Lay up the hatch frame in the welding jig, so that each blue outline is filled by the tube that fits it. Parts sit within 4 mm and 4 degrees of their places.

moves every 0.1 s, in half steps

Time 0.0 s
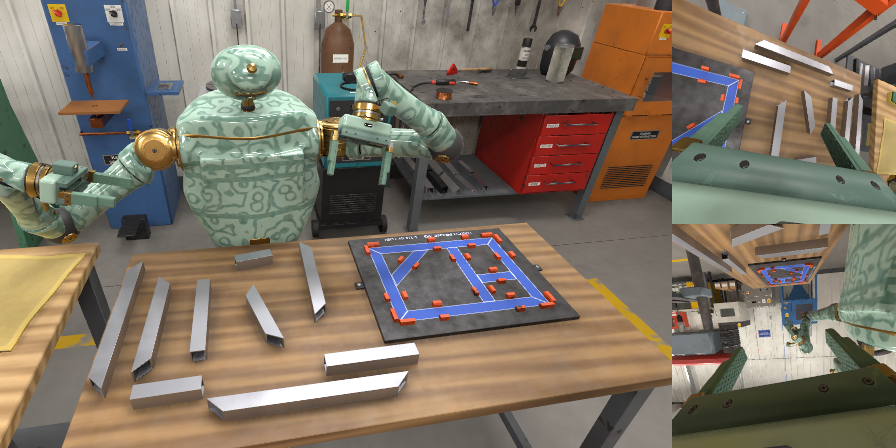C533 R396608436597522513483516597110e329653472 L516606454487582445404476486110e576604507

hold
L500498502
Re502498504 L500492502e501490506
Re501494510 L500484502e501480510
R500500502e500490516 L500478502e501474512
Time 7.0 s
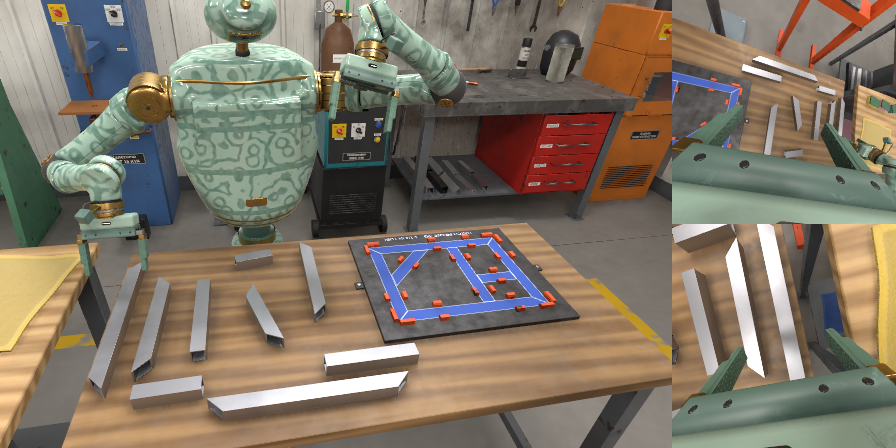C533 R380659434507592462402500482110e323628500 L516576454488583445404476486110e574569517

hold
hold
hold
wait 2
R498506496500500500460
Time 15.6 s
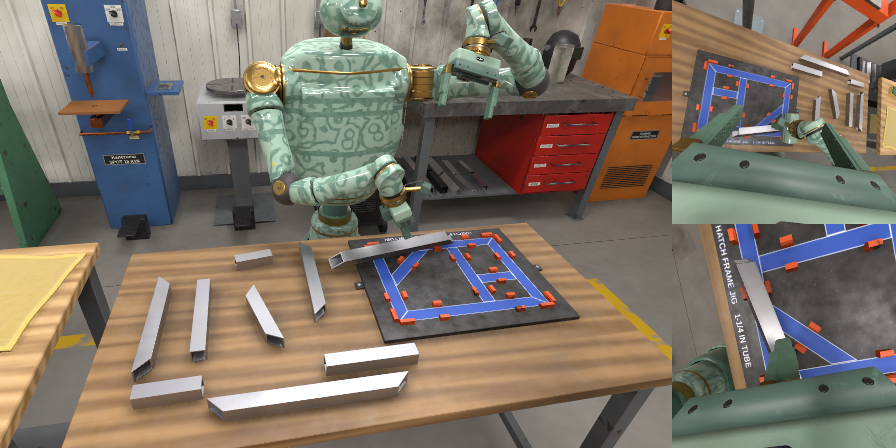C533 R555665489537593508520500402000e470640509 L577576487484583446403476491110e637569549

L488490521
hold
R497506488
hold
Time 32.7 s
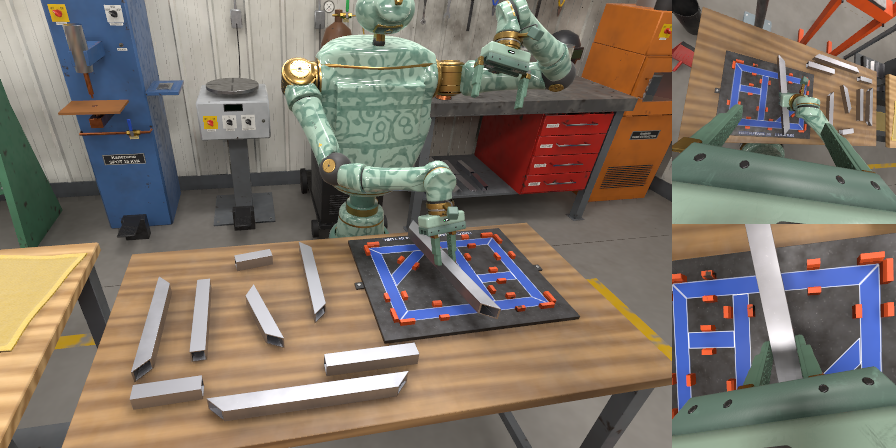C533 R578667464516591461408500462032e504628516 L602575503484582445403476492110e664569562

R503464526500462500500
R506480539500448500500
R507492547498438500500
R507496553498436500500
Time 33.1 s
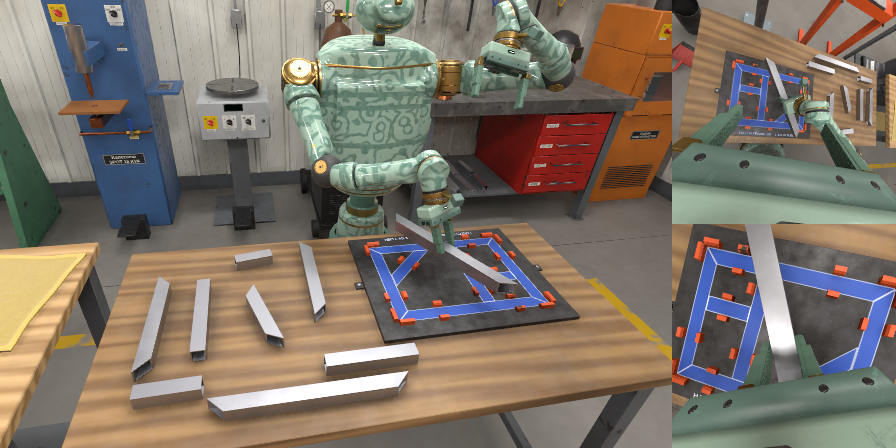C533 R579662471528591469427500432032e498630515 L602575503484582445403476492110e664569562

R506498557500434500500
R506500561500432500500
R505504567500434500500
R505506573500434500500
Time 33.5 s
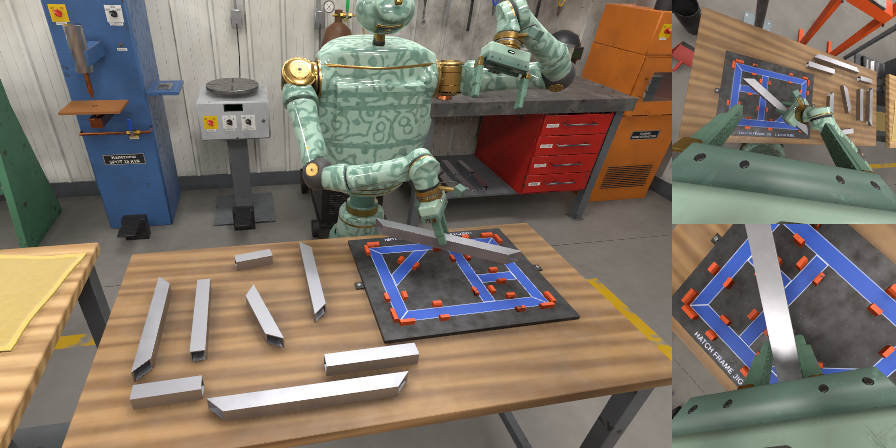C533 R580663484539591486468499405032e492632515 L602575503484582445403476492110e664569562

R502506577500438500500
R502506579500444500500
R503506573500456500500
R502506561500466500500
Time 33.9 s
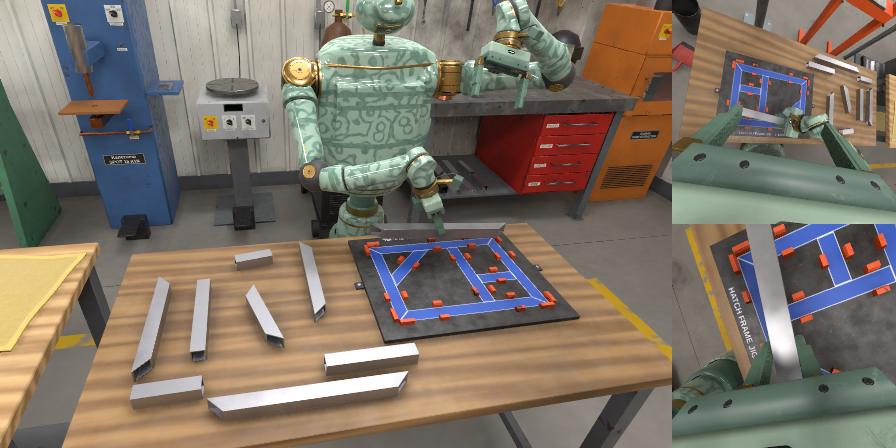C533 R581664499541591503509499400032e490634516 L602575503484582445403476492110e664569562

R500504540502480500500
R500502520502492500500
R499500508
hold
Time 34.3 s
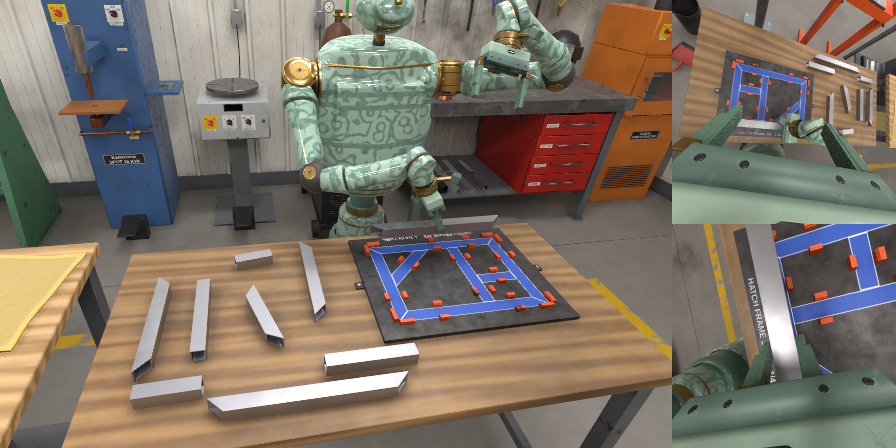C533 R581665505540591508519500402032e490635517 L602575503484582445403476492110e664569562

hold
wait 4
R500504496498498500500
R499512492496496500500
R498520496
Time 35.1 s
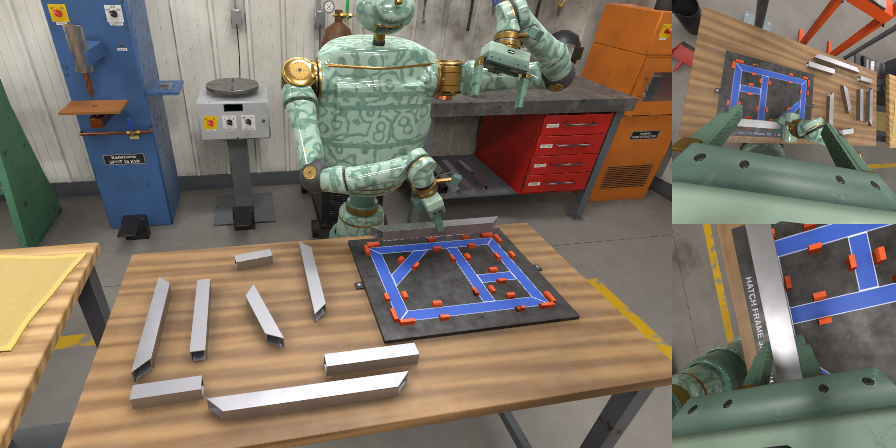C533 R581667504540591507520499402032e490635517 L602575503484582445403476492110e664569562

R498524500
R500524500
R498522500
R498518500
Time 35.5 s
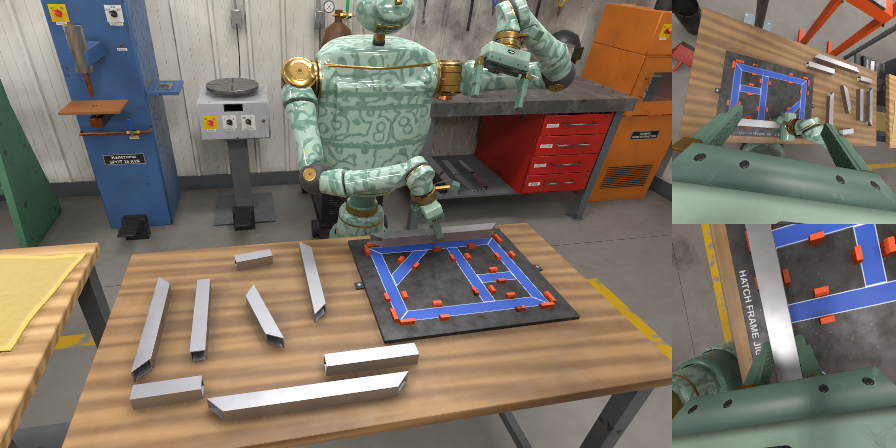C533 R581672504540591507520498402032e490637519 L602575503484582445403476492110e664569562

R498516500
R500512500
R500510502
R500508502
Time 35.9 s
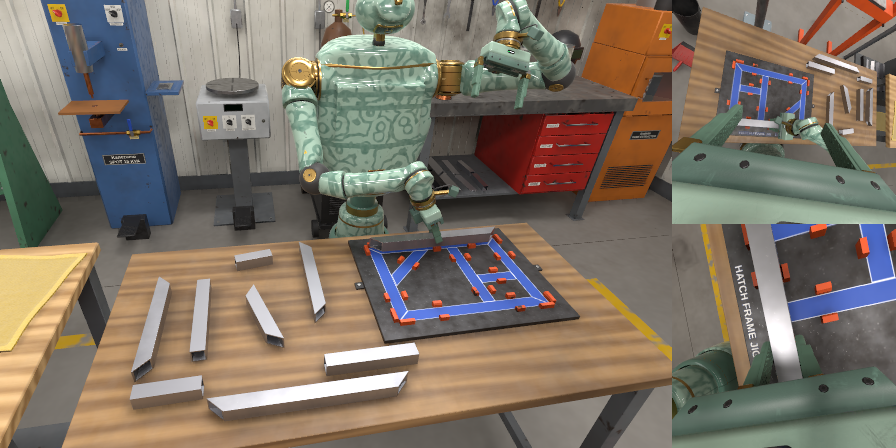C533 R581676504540591507520499402032e490638520 L602575503484582445403476492110e664569562

R498510500
R500506498
R500504498
hold
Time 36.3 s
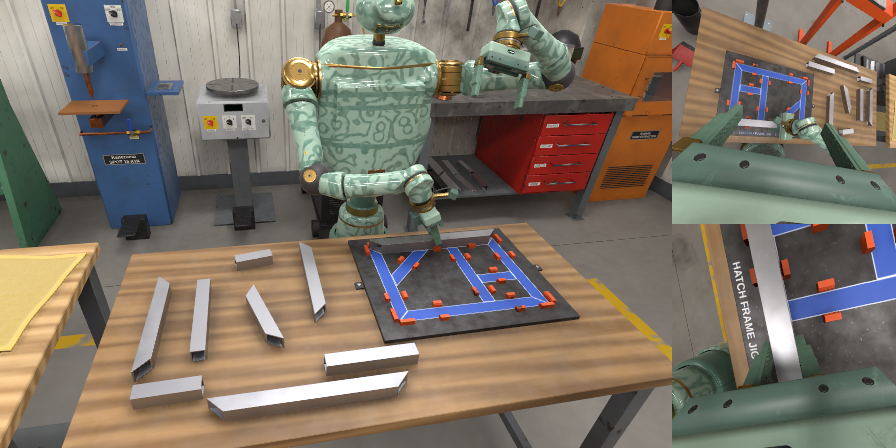C533 R581678504540591507520499402032e490638520 L602575504484582445403476492110e664569562

hold
hold
R500498500500500500500
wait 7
R500500500500500500514
R500500500498500500500
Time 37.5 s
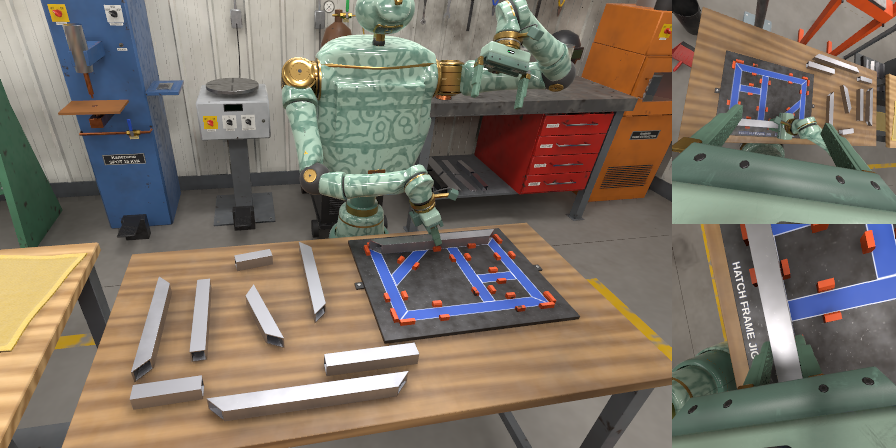C533 R581678504540591508520499402043e490638520 L602575503484582445403476492110e664569562

hold
R498500500
R498498500
R498486500
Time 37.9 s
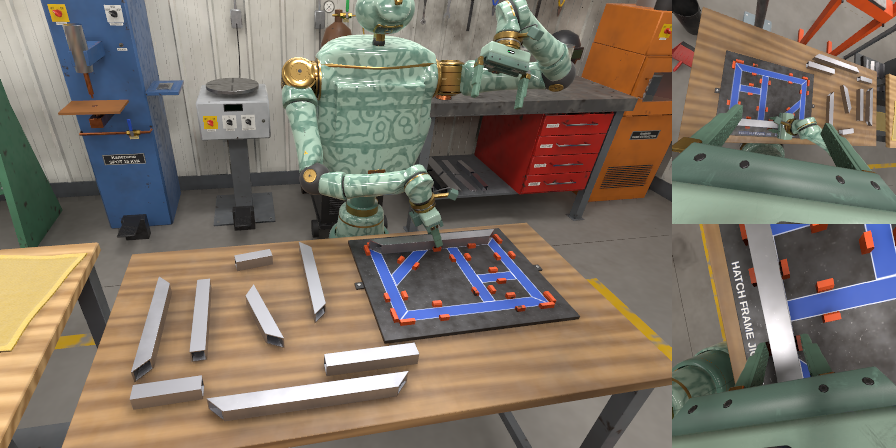C533 R581678504540591507520499402046e490638520 L602575503484582445403476492110e664569562

R498470500500502500500
R494452499500504500500
R483440494500508500506
R457438486500520500500
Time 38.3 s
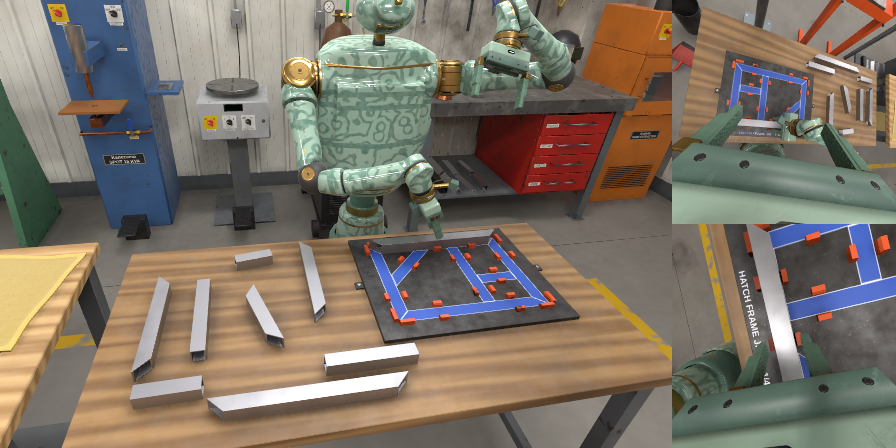C533 R579669503540591505517498401051e488636517 L602575503484582445403476492110e664569562

R430444475500534500500
R405466464502546500500e416502491
R388484456502554500500e403506504
R380496453502558500500e398506512
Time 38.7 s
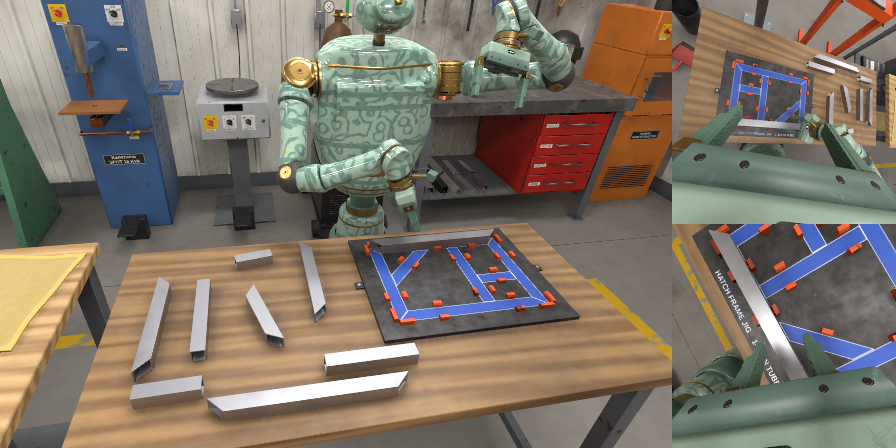C533 R561661496541591493485498401052e472635515 L602575503484582445403476492110e664569562

R380500453502560500500e400500518
R376502453502562502500e403496522
R376502453502560502500e409492525
R374504453500560500500
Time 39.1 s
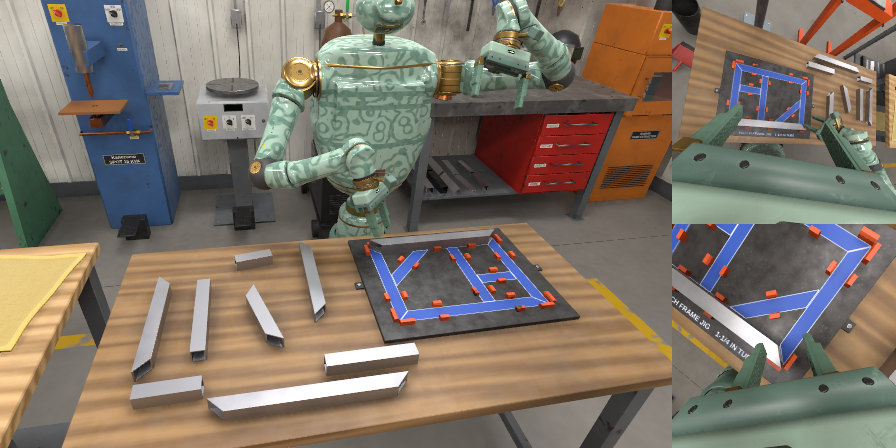C533 R535660486534591477444499417052e451635520 L602575504484582445403476492110e664569562

R376504453500560500500
R376506453502560502500
R378508455502558502500
R384508460500556500500
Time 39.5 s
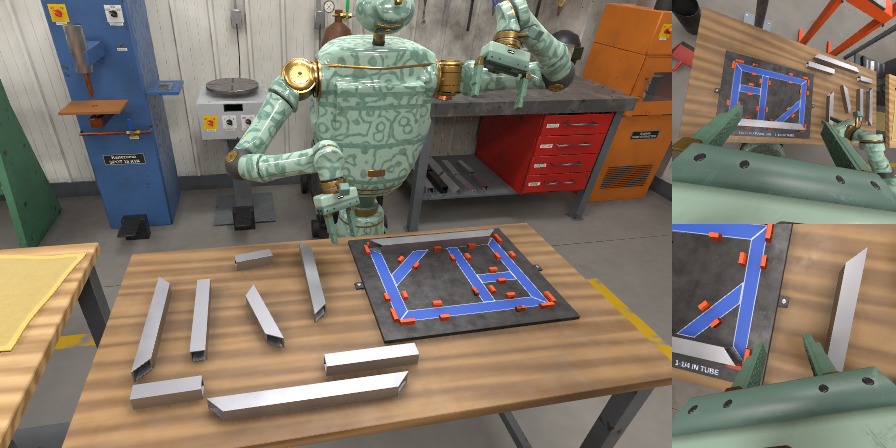C533 R509662476521591465414500448052e434630526 L602575503484582445403476492110e664569562

R393508463500552500500e451484531
R415506471500540500500
R440506480500528500500
R467504489500516502500
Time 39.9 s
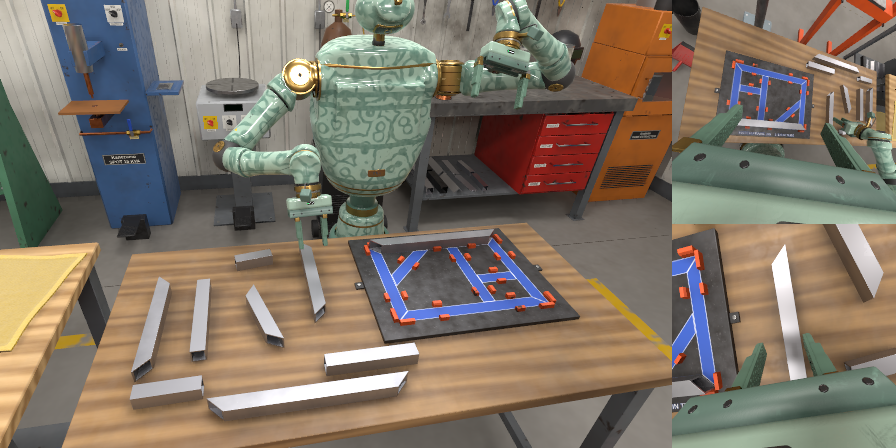C533 R492663470511591460403501475052e426627531 L602575503484582445403476492110e664569562

R484502494500508502500
hold
hold
R500500502500500500500
hold
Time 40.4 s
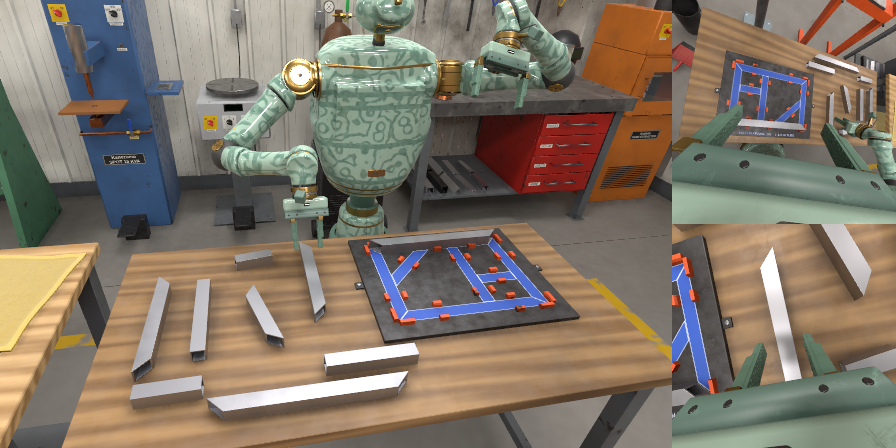C533 R488664469508591460402500480052e425627532 L602575503484582445403476492110e664569562

R500500500
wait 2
R500500500
R502508496
R505520492
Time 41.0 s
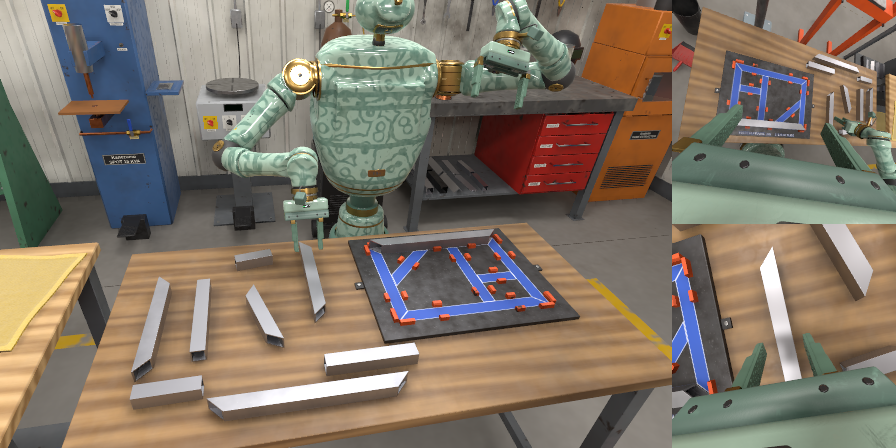C533 R489665468508591460402500480052e425627532 L602575504485582445403476492110e664569562

R508540483500498500500
R511558475
R511566473
R509562475
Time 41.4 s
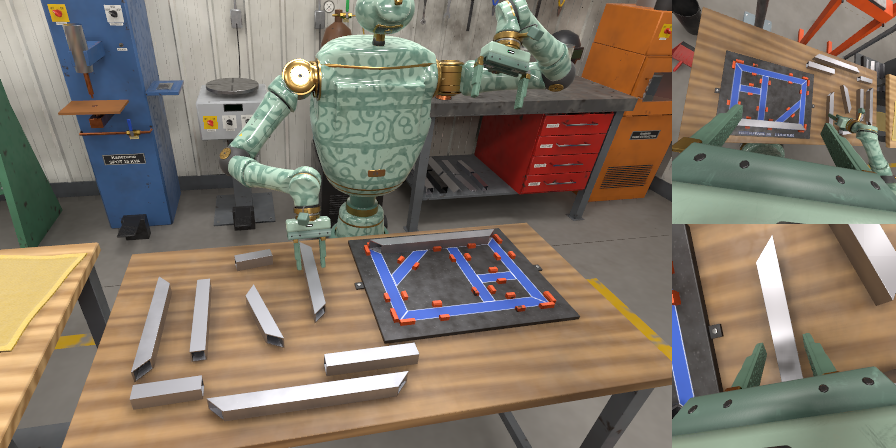C533 R491677463509591461402500479052e430632532 L602575503485582445403476492110e664569562

R504544482
R501526490
R500512496
hold
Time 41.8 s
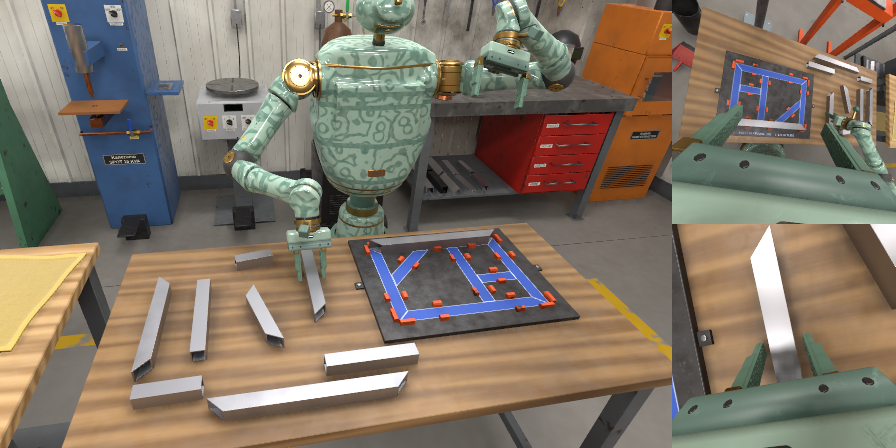C533 R491683461509591460402500479052e433634532 L602575503485582445403476492110e664569562

hold
R500498502500500500460
R500500502500500500460
R500500500500500500462
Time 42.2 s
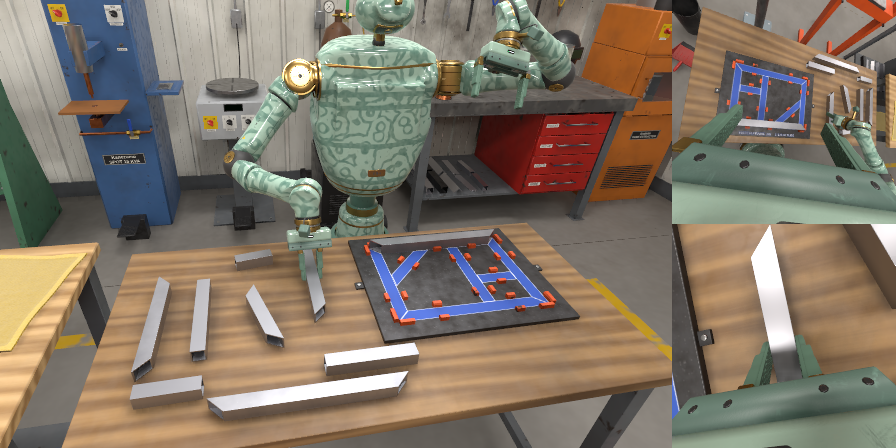C533 R491682461509591460402500479032e433634532 L602575504484582445403476492110e664569562

hold
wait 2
R500486500
R500468500
R500442500
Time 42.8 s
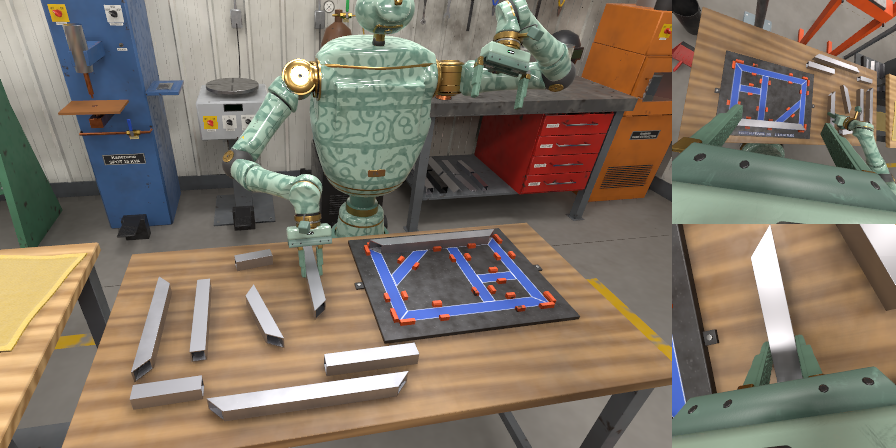C533 R491678461509591461402500479032e432633531 L602575503485582445403476492110e664569562

R504426500
R522424500
R542434500
R574458500
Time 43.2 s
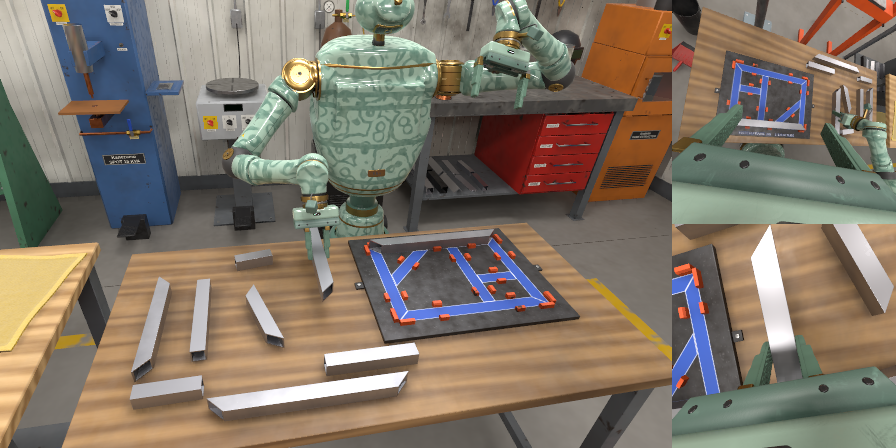C533 R497664461508591460402500479032e434630526 L602575503485582445403476492110e664569562

R603478499502502500500
R621496500
R627502501
R623506501
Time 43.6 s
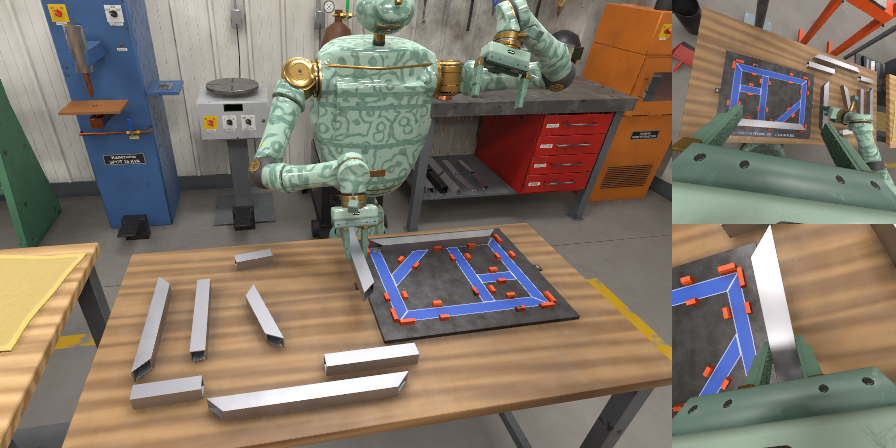C533 R523664460508592461402500480032e454633516 L602575503485582445403476492110e664569562

R612506502500502500500
R590506501
R566506501
R538504502
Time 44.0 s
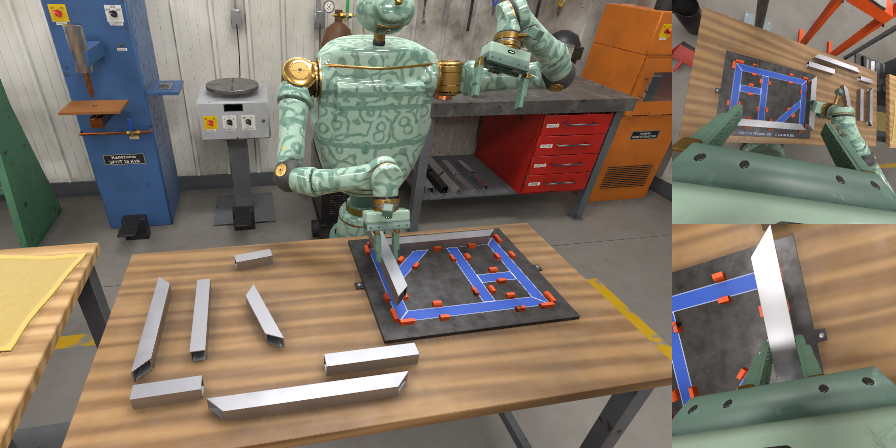C533 R540666460507592461402500481032e472633513 L602575503485582445403476492110e664569562

R516502502
R504500500
hold
hold
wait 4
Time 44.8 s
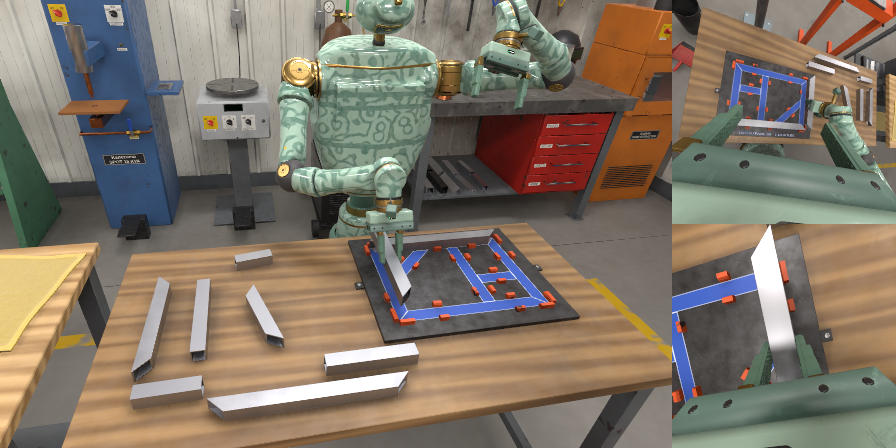C533 R541666460507592461402500481032e474633513 L602575503484582445403476492110e664569562

R498508500496500500500
R496518500496498502500
R496524500
R498526502498500500500
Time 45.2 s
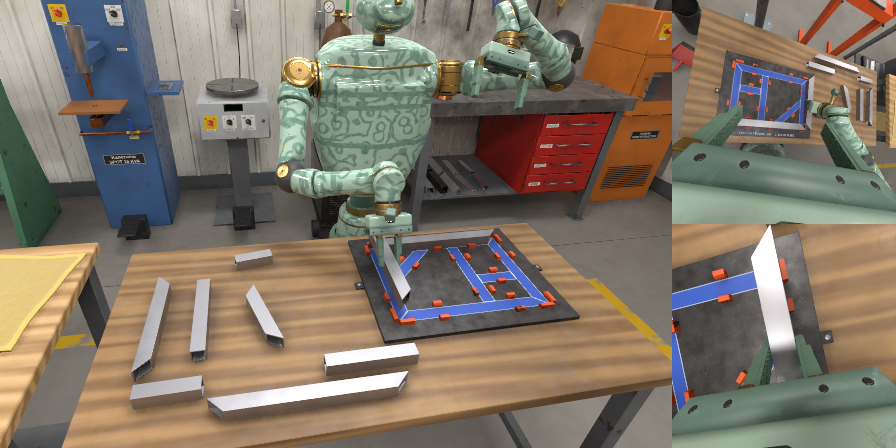C533 R541669460507591460402499480032e473634514 L602575503484582445403476492110e664569562

R500526504
R502524504
R502518504
R503514506
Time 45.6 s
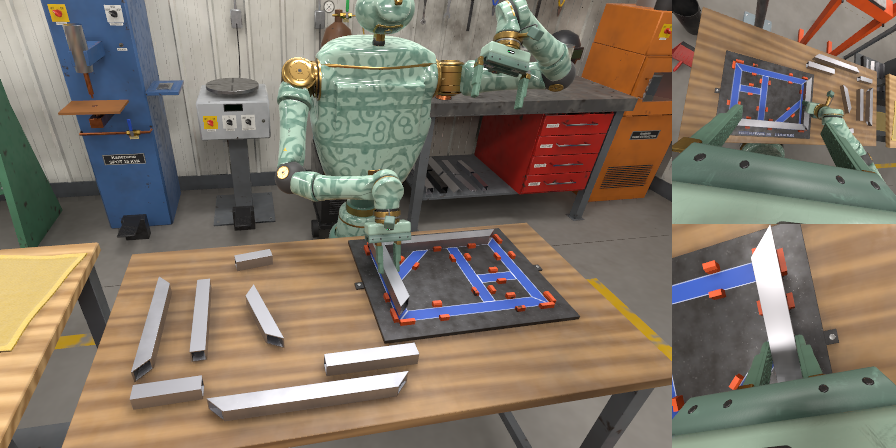C533 R541675461507591459402499481032e473636516 L602575503484582445403476492110e664569562

R502512504
R500512502
R500512502
R500508502
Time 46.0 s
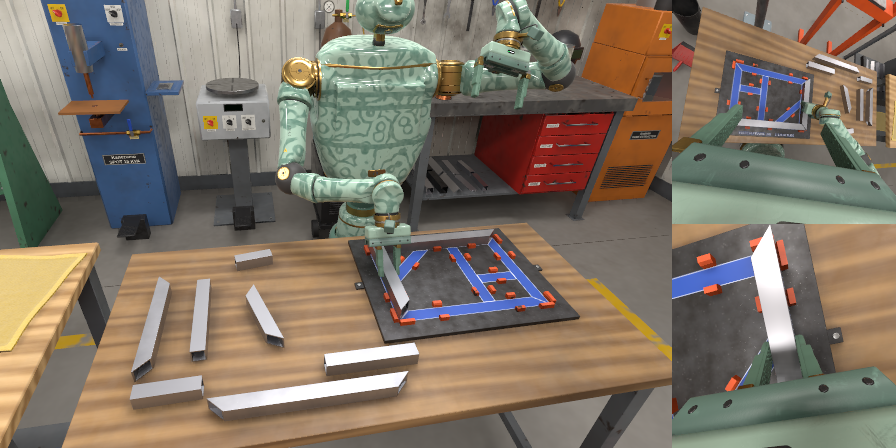C533 R542678461507591459402499481032e473637516 L602575503484582445403476492110e664569562

R500506502
R500504500
hold
hold
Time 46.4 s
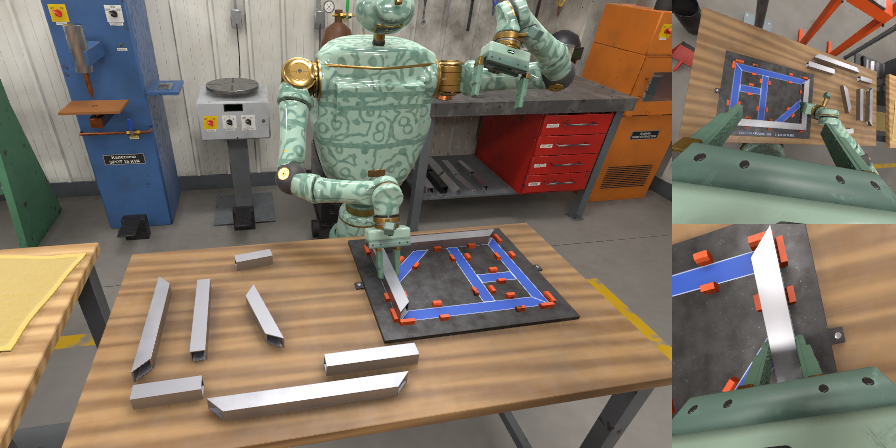C533 R542679461507591459402499481032e473637517 L602575503484582445403476492110e664569562

hold
R498500500500500502514
hold
hold
hold
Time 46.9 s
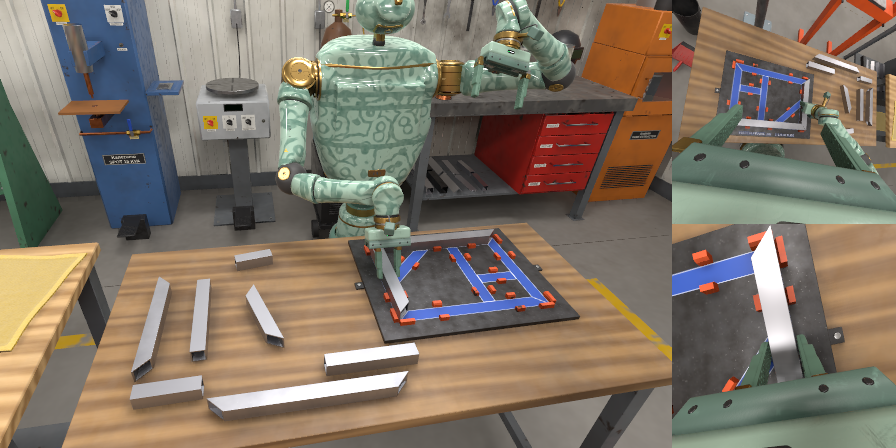C533 R542679461507591459402499481046e473637516 L602575504484582445403476492110e664569562

hold
hold
R502490502
R502478502
R496460500
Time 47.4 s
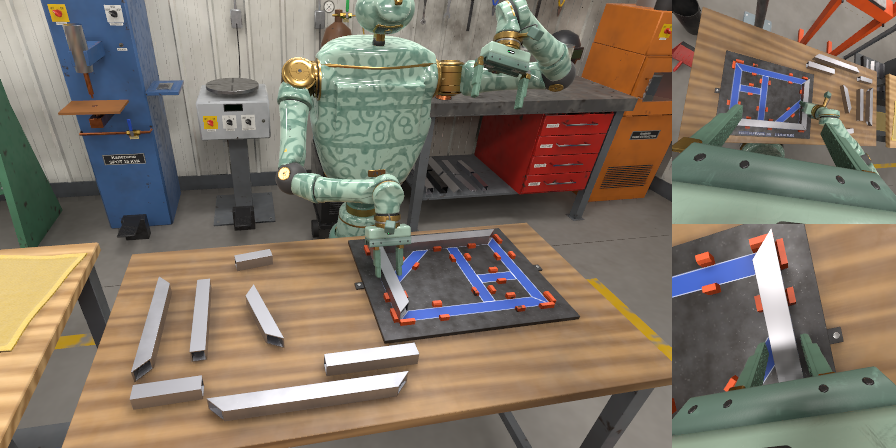C533 R542677461507591459402498481046e474636516 L602575503484582445403476492110e664569562

R490442495
R474434483500496500506
R449436469500494498500
R422448456498492498500
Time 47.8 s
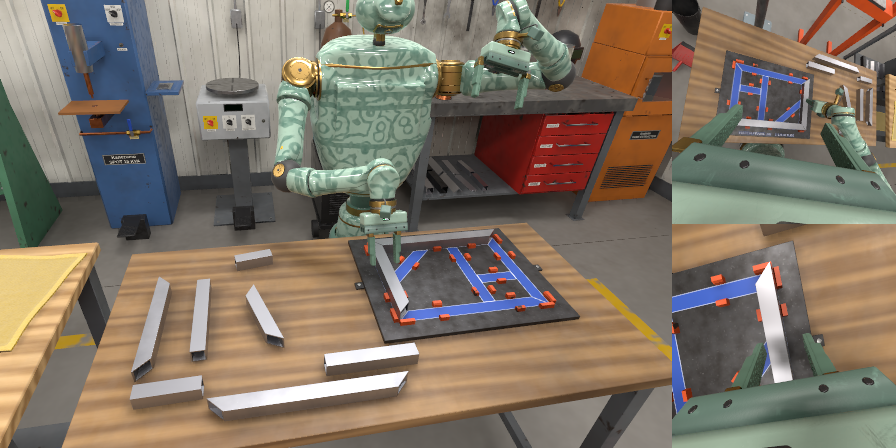C533 R536665458508591459402499478052e469633513 L602575504484582445403476492110e664569562

R397468445498488500500
R385486442498486500500
R379494443498488500500
R377498449496488500500
